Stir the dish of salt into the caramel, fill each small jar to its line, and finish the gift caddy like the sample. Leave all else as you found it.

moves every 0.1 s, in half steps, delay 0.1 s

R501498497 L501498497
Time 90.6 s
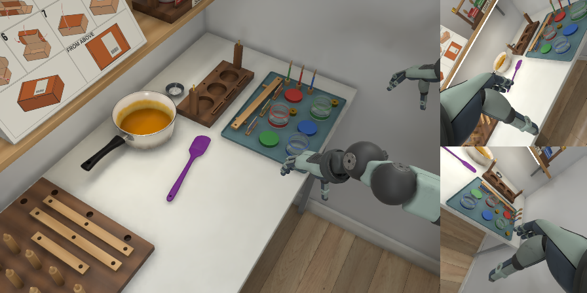C549 R632677454499600500435499576081t513490603i518589604m503590605r489590602e706646409 L557680383501600500565499424080t513510603i518411604m503411605r489410602e629642333

hold
Ri501500500r500491501
Rm501500500r500464495
Ri502500500m502500500r502446473
Rr502456456
Rr502479460
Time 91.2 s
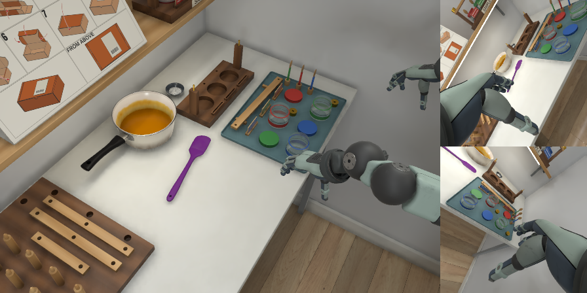C549 R632677454499600500435499576081t513490603i519589604m504590605r489555597e706646409 L557680383501600500565499424080t513510603i518411604m503411605r489410602e629642333

hold
hold
Rr500500497
Le499498494
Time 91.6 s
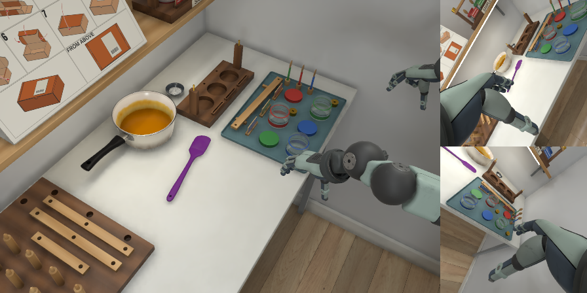C549 R632677454499600500435499576081t513489603i520589604m505590605r491534557e706646409 L557680383501600500565499424080t513510603i518411604m503411605r489410602e629642333

Le498492483
Le498490474
Le496488471
hold
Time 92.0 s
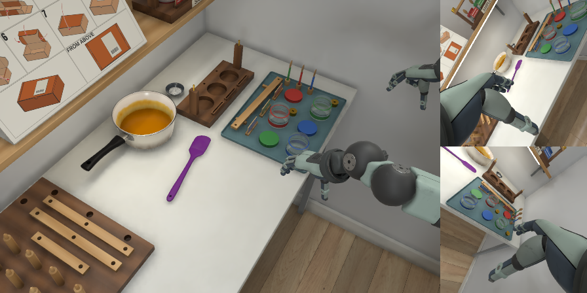C549 R632677454499600500435499576081t513489603i520589604m505590605r491534556e706646409 L557680384501600500565499424080t513510603i518411604m503411605r489410602e629641329

hold
hold
R502500499
B504500504
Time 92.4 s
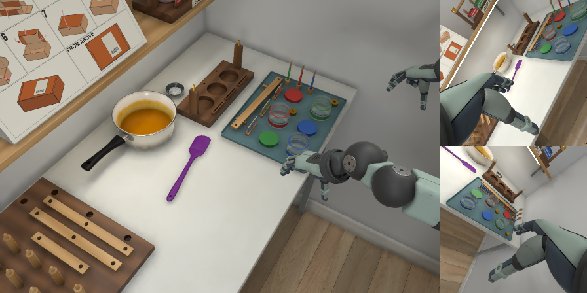C549 R632677454499600500435499576081t513489603i520589604m505590605r491534556e706646409 L557680383501600499565499424080t513510603i518411604m503411605r489410602e629640327

B511500510
B520500517
B527500522
B534500528
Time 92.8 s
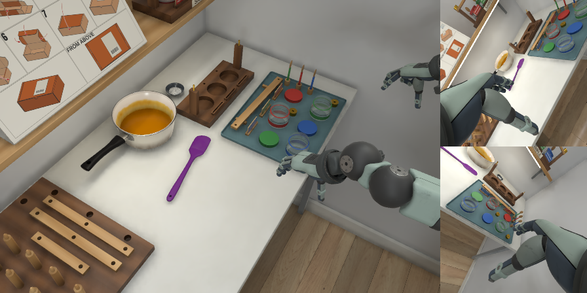C549 R626677456499600501433499575081t513489603i520589604m505590605r491534556e701646413 L553679383501600500567499426080t513510603i518411604m503411605r489410602e626640329

B539501534
B545501539
B549502542
B553502545
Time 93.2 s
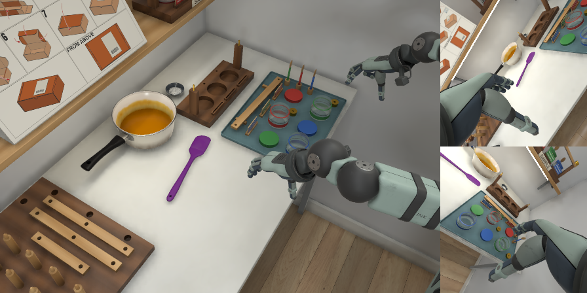C549 R602677462499600500426499568081t513489603i520589604m505590605r491534556e681646427 L536680382501600500574499433080t513510603i518411604m503411605r489410602e614640336

B556502548
B558502550
B559502551
B559502551
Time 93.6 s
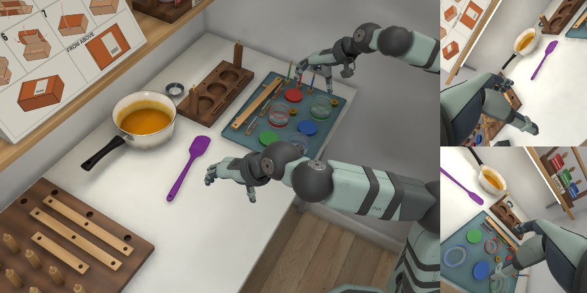C549 R571677466499600500419499558081t513489603i520589604m505590605r491534556e650646442 L515680379501600500582499442080t513510603i518411604m503411605r489410602e597640343

B558502550
B557502548
B553502545
B548501542
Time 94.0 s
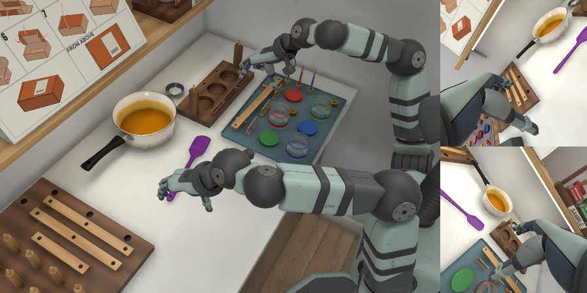C549 R528677465499600500410499543081t513489603i520589604m505590605r491534556e615646454 L488680370501600500590499457080t513510603i518411604m503411605r489410602e577640348

B544501538
B538501533
B531501527
B525500522
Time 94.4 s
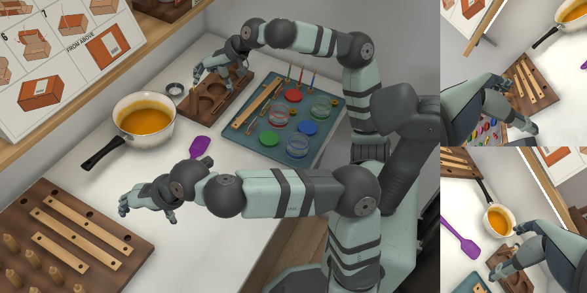C549 R500677460499600500406500533081t513489603i520589604m505590605r491534556e588646459 L471680361501600500595499468080t513510603i518411604m503411605r489410602e562640349

B518500515
L504498500 B511500509
hold
hold
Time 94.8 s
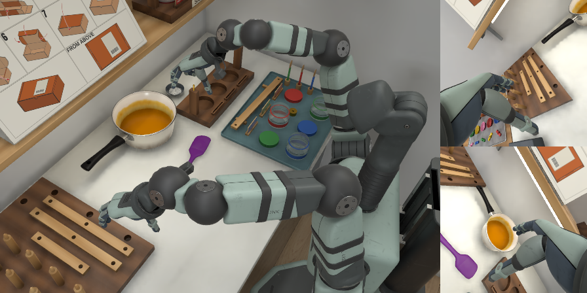C549 R488677457500600500404500528081t513489603i520589604m505590605r491534556e575646461 L464680357501600500596499472080t513510603i518411604m503411605r489410602e556640350

hold
hold
hold
hold
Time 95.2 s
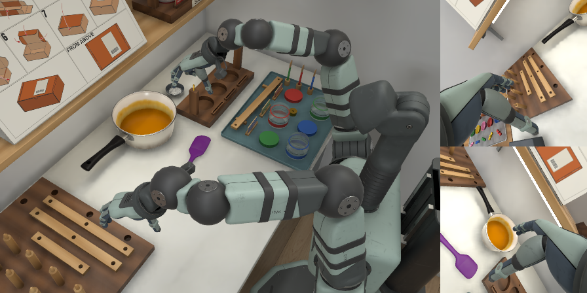C549 R488677457499600500404499528081t513489603i520589604m505590605r491534556e575646461 L465679357501600500596499473080t513510603i518411604m503411605r489410602e556640350

hold
hold
R505498497500510500500
R505500497500520500500
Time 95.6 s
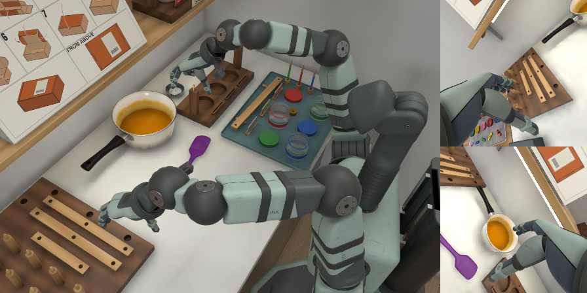C549 R488677457499600500404499528081t513489603i520589604m505590605r491534556e575646461 L464680357501600500596499473080t513510603i518411604m503411605r489410602e555640350

R506500494500530500500e497488465
R509498495502536499500e500482453
R512496493502538499500e498482445
R511498494500540500500e494486442
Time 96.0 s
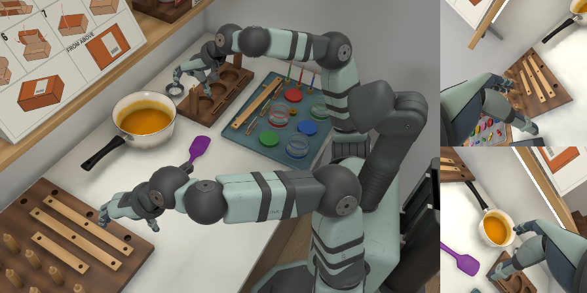C549 R489678457500600500412500547081t513489603i520589604m505590605r491534556e575643454 L464680357501600500596499473080t513510603i518411604m503411605r489410602e555640350

R511498494500540500500e492490438
R509498495500538500500e490494438
R509498495500532500500e487498446
R507500496500524500500e486502460
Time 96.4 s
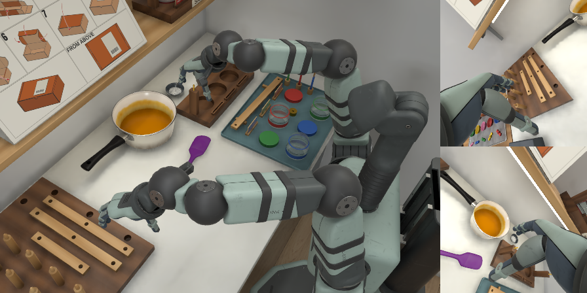C549 R490677456500600500427500568081t513489603i520589604m505590605r491534556e574641441 L464680357501600500596499473080t513510603i518411604m503411605r489410602e555640350

R504498498500514500500e489502479
hold
R503500501
hold
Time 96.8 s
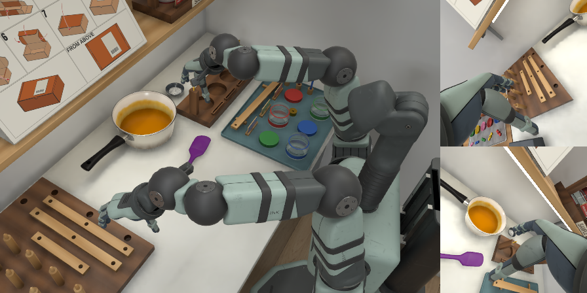C549 R491677455500600500438500578081t513489603i520589604m505590605r491534556e572641436 L464680357501600500596499472080t513510603i518411604m503411605r489410602e555640350

hold
hold
R504498500
hold
R504498500
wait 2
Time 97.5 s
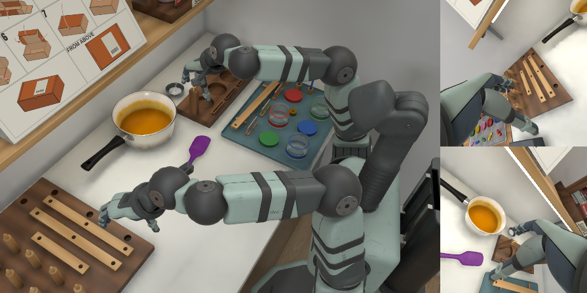C549 R491677455500600500438500578081t513489603i520589604m505590605r491534556e573641436 L464680357501600500596499473080t513510603i518411604m503411605r489410602e555640350

R506510524499500503500t500502501i500497501m500498500
R507524553497500504500t500501500m500499500
R511534580496500505500t500512503i500492502m500494501r500500499
R512542595495500507500t500502501i500499500m500497500r501500500
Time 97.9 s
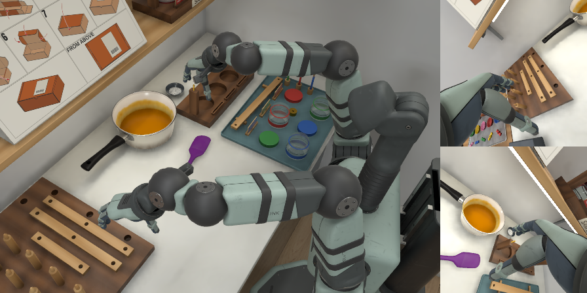C549 R492681462498600499437500578081t513491604i520586605m505588605r491534556e575641442 L464680356501600500596499473080t513510603i518411604m503411605r489410602e555640350

R513544602493500508500
R513544602493500508500
R512544600495500507500i500501500
R512546600496500509500r499500500
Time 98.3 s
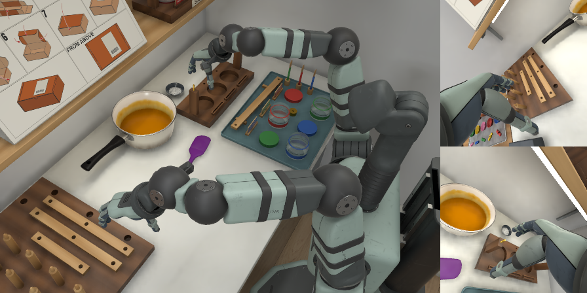C549 R494689481493600494437500578079t513494604i520586605m505585605r492534555e580644460 L464680357501600500596499472080t513510603i518411604m503411605r489410602e555640350

R512546600496500509500
R512544600495500507500
R511544598495500507500
R511544598493500508500
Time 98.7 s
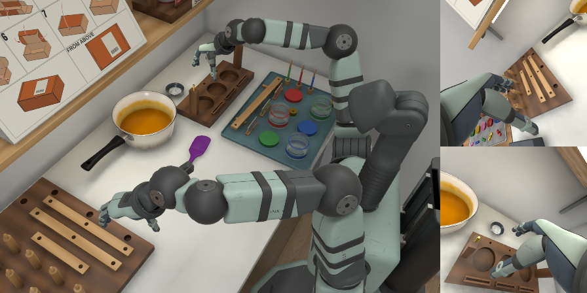C549 R496700506487599489437500578080t513493604i520586605m505585605r491534555e584651474 L464680357501600500596499473080t513510603i518411604m503411605r489410602e555640350

R511542598493500508500
R512542595496500509500e500548547
R511536580497500506500e497544538
R509526561498500505500
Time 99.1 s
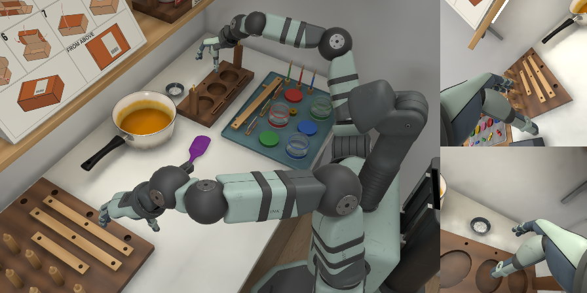C549 R497710527481597485437500578080t513493604i520586605m505585605r491534555e586660485 L464680357501600500596499473080t513510603i518411604m503411605r489410602e555640350

R505512531
R502502508
hold
hold
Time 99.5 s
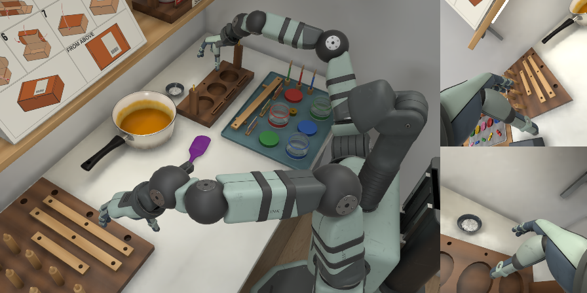C549 R498712533480597484437500578080t513493604i520586605m505585605r491534555e585664489 L464680357501600500596499473080t513510603i518411604m503411605r489410602e555640349

hold
hold
R500496496498500501500
L501500497
hold
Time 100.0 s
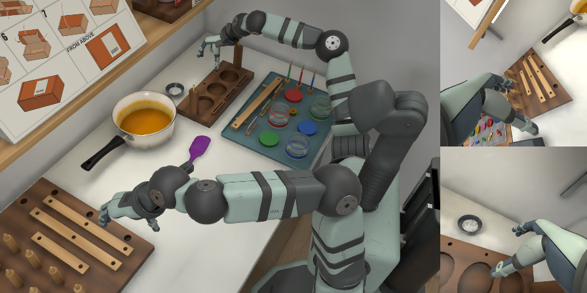C549 R498712533480597484437500578080t513493604i520586605m505585605r491534555e585664489 L464680357501600500596499473080t513510603i518411604m503411605r489410602e555640349

hold
hold
B501504500
B505516500
B509531499
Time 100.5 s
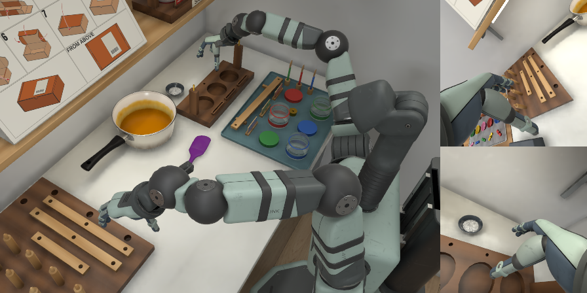C549 R498712533479596483437500578080t513493604i520586605m505585605r491534555e585664489 L464679357501600500596499473080t513510603i518411604m503411605r489410602e555640349

B511540499
B511539499
B508528499
R509502509 B504512499
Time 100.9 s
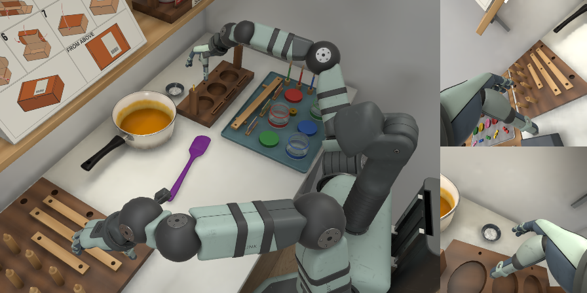C549 R489711518480597484437500578080t513493604i520586605m505585605r491534555e577664475 L455680342501600501596499472080t513510603i518411604m503411605r489410602e546640336

hold
hold
hold
R497494490502500499500
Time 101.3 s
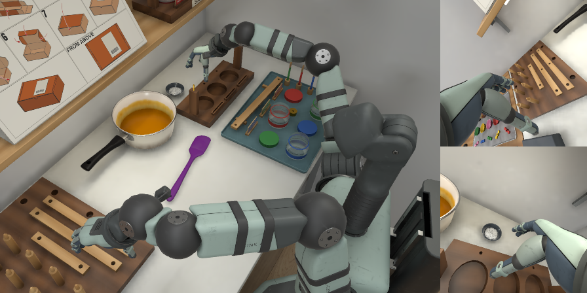C549 R489712519479596483438500578080t513493604i520586605m505585605r491534555e576664473 L455679343501600499596499472080t513510603i518411604m503411605r489410602e545640334

hold
hold
hold
hold
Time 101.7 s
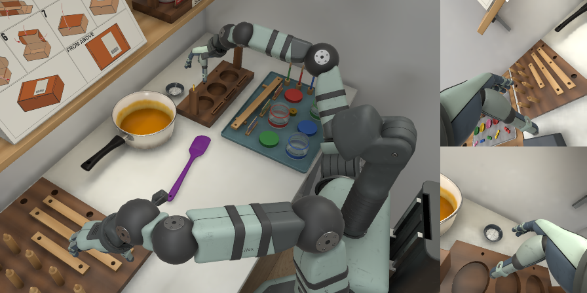C549 R488712517480597484437500578080t513493604i520586605m505585605r491534555e576664473 L454680341501600500596499472080t513510603i518411604m503411605r489410602e545640334

hold
R464518508
R424538520
R408550526
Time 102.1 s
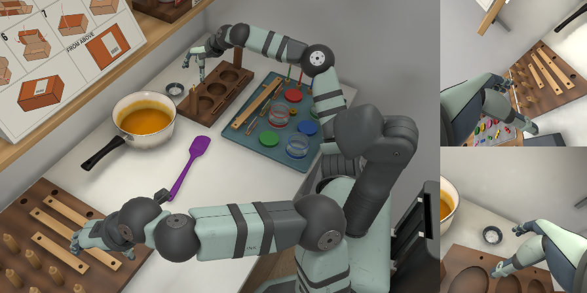C549 R483714519480597484437500578080t513493604i520586605m505585605r491534555e572665473 L454679341501600500596499472080t513510603i518411604m503411605r489410602e545640334

R416544524
R450526513
hold
R504494498
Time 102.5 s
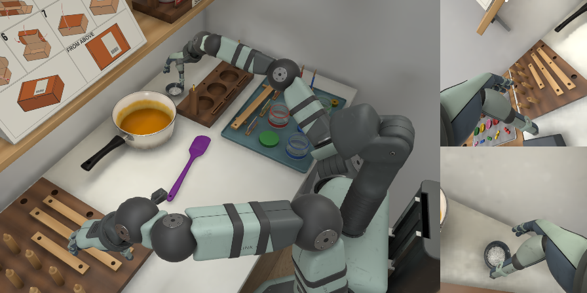C549 R469723523481597483437501578080t513493604i520586605m505585605r491534555e552675470 L453680342501600500596499472080t513510603i518411604m503411605r489410602e545640334

hold
hold
hold
hold
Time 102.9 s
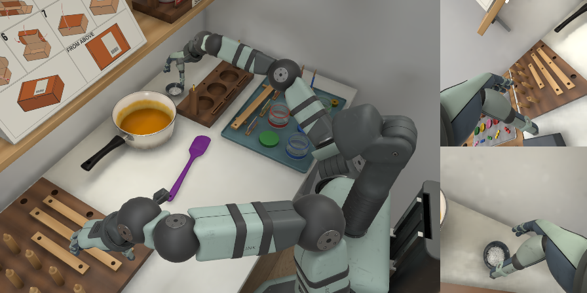C549 R469722523480597484437500578080t513493604i520586605m505585605r491534555e552675470 L454680342501600500596499472080t513510603i518411604m503411605r489410602e545640334

R500532496
R499568494
R497574495
R499552498
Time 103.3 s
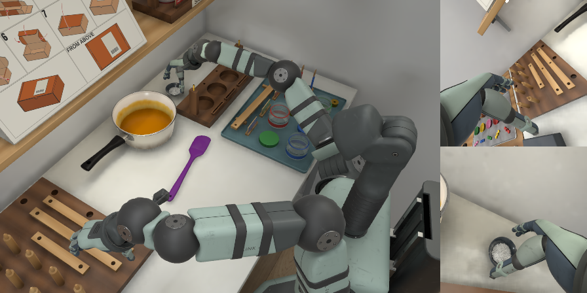C549 R468732523480597484437500578080t513493604i520586605m505585605r491534555e553678471 L454680341501600500596499472080t513510603i518411604m503411605r489410602e545640334

R501524497
R504506495
hold
hold
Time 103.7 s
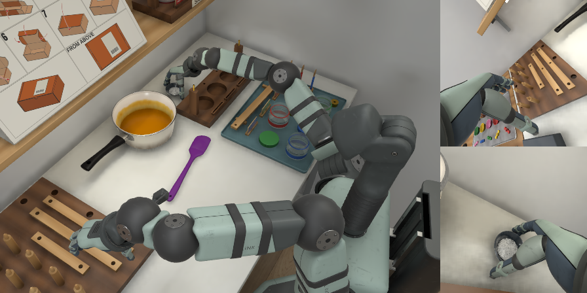C549 R468737523480597484437500578080t513493604i520586605m505585605r491534555e553680473 L454680341501600500596499472080t513510603i518411604m503411605r489410602e545640334

R501498497t500502500i500499500m500498500
Rt500505500i500496500m500495500
Rt500505500i500496500
Rt500505500i500496500m500495500
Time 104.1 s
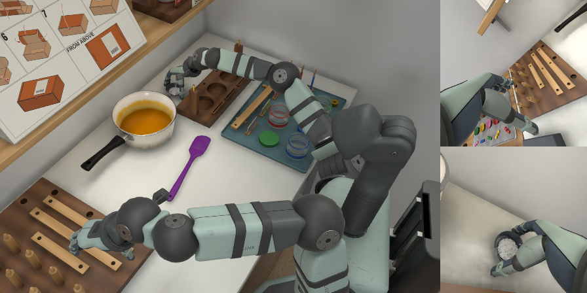C549 R468737523480597484437500578073t513496605i520583606m505582605r491534555e553680473 L454680342501600500596499472080t513510603i518411604m503411605r489410602e545640334

Rt500505500i500496500m500495500
Rt500505500i500496500m500495500
Rt500505500i500496500m500495500
Rt500505500i500496500m500495500
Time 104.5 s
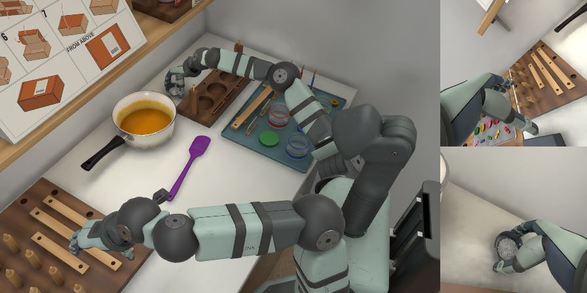C549 R468737523480597484437500578062t513502605i520578606m505577605r491534555e553680473 L454680342501600500596499472080t513510603i518411604m503411605r489410602e545640334

Rt500505500i500496500m500495500
Rt500505500i500496500m500495500
Rt500499500i500501500m500498500
Rt500506500i500498500m500498499
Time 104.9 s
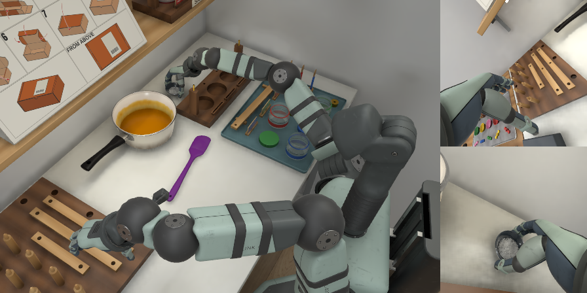C549 R468737523480597484437500578056t513505604i520575605m505572605r491534555e553680473 L454680342501600500596499472080t513510603i518411604m503411605r489410602e545640334

Rt500513499i500495500m500495499r500500498
Rt501519499i500492500m500492499
Ri499492500r500500497
Rt501517498i499490499m500489498
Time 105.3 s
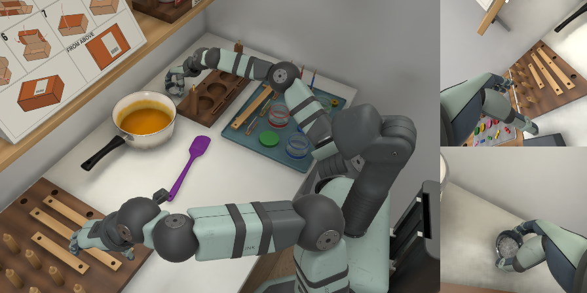C549 R468737523480597484437500578052t513508604i520574605m505572605r491534554e553680473 L454680342501600500596499472080t513510603i518411604m503411605r489410602e545640334

R501494497i499489500m500488498r500500498
R501480497r500500498
R503464496i499491500r500500498
R505442488
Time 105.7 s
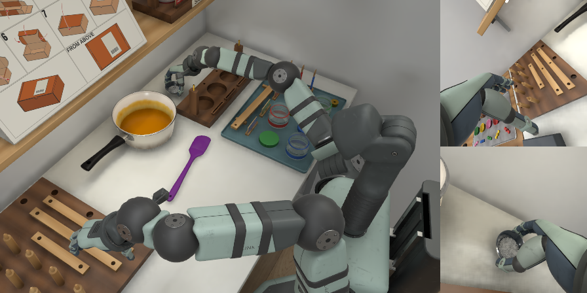C549 R468735523480597484437500578050t513509604i520573605m505571605r491534551e553680473 L454680342501600500596499472080t513510603i518411604m503411605r489410602e545640334

R507426476r500501498
R510420454
R514420436
R515418426498500501500t501517498m500490498r500501498
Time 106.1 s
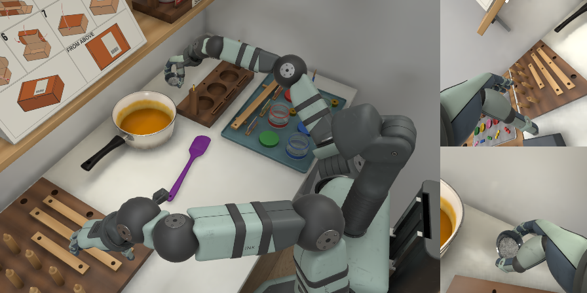C549 R469720516480597484437500578050t513509604i520572605m505571605r491535549e555672470 L454680342501600500596499472080t513510603i518411604m503411605r489410602e545640334

R516418424
R517420425498500501500
R514424425
R505436416497500499500
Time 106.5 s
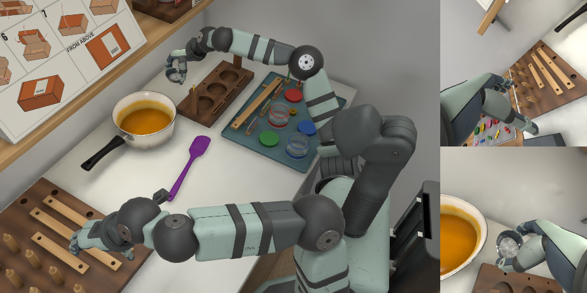C549 R473703501479596483438500578050t513509604i520572605m505571605r491535547e563660464 L454680341501600500596499472080t513510603i518411604m503411605r489410602e545640334

R493458409497500499500e498478471
R473496410498500501500e483494480
R456532417496500502500e468504483
R448550419e457508482
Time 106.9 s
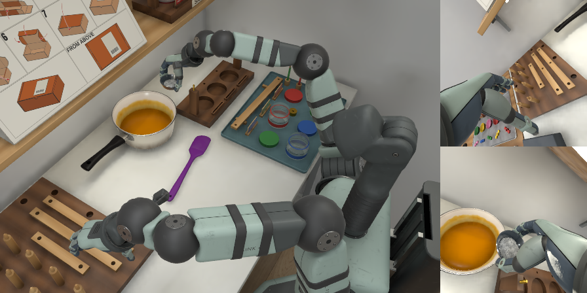C549 R471697485478596482438501578050t513509604i520572605m505571605r491535547e564655458 L454680341501600500596499472080t513510603i518411604m503411605r489410602e545640334

R450550422
R458542434498498501500
R469530451
R485516472498500501500
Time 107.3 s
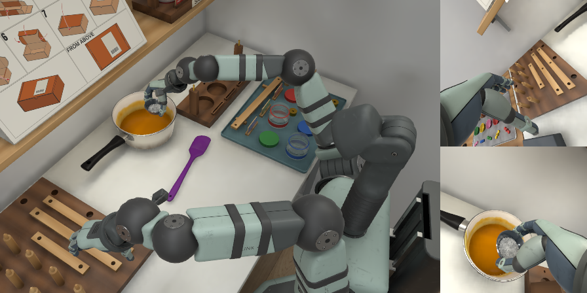C549 R459708467478595480437502578050t513509604i520572605m505571605r491535547e555656454 L454680341501600500596499472080t513510603i518411604m503411605r489410602e545640334

hold
R502498499
hold
hold
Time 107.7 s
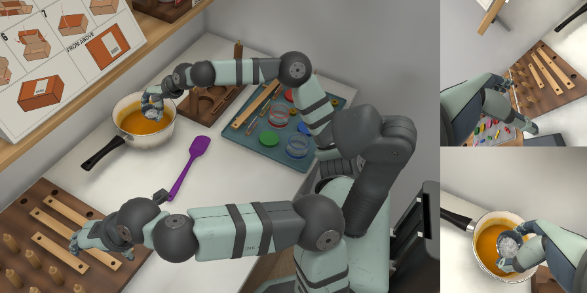C549 R458710465478595479437503578050t513509604i520572605m505571605r491535547e553657453 L454680341501600500596499472080t513510603i518411604m503411605r489410602e545640334

hold
hold
hold
hold
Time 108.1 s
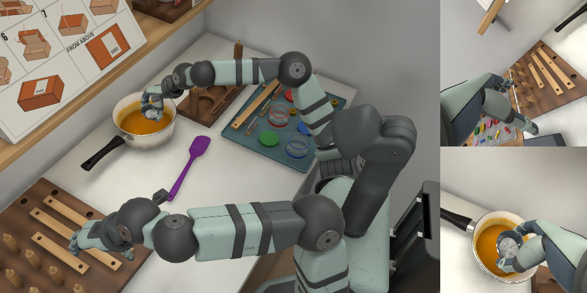C549 R457710465478595479437503578050t513509604i520572605m505571605r491535547e553657453 L454680341501600500596499472080t513510603i518411604m503411605r489410602e545640334

R500494500492504506500
R499490503483506511500
R498488505477508517500
R498486505474510519500
